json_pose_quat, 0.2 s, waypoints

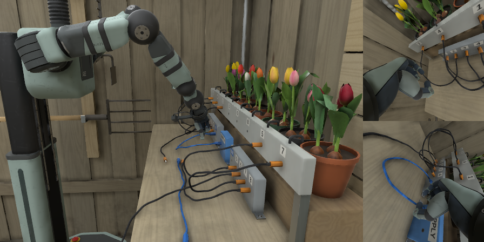R 567 -24 874, 23 -4 -97, 22 98 1, 13, tips 14 22 90, 14 57 92, 5 37 62, -9 34 56. L 484 262 1030, 0 0 -100, -77 -64 0, 12, tips 14 -22 90, 14 -57 91, 6 -37 63, -8 -34 55. Base. Camera 429 -961 1198, 5 96 -26, 100 -6 -1
{"right": {"position": [0.567, -0.024, 0.874], "rotation": [0.117, 0.108, 0.987, -0.009], "gripper": 0.013, "thumb": [0.014, 0.022, 0.090], "index": [0.014, 0.057, 0.092], "middle": [0.005, 0.037, 0.062], "ring": [-0.009, 0.034, 0.056]}, "left": {"position": [0.484, 0.262, 1.030], "rotation": [0.001, 0.906, -0.423, 0.001], "gripper": 0.012, "thumb": [0.014, -0.022, 0.090], "index": [0.014, -0.057, 0.091], "middle": [0.006, -0.037, 0.063], "ring": [-0.008, -0.034, 0.055]}, "base": [0.000, 0.000, 0.000]}

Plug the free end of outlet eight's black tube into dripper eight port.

{"right": {"position": [0.550, -0.027, 0.879], "rotation": [0.081, 0.182, 0.980, -0.013], "thumb": [0.014, 0.021, 0.090], "ring": [-0.009, 0.034, 0.055]}, "left": {"position": [0.484, 0.262, 1.031], "index": [0.014, -0.058, 0.091]}}
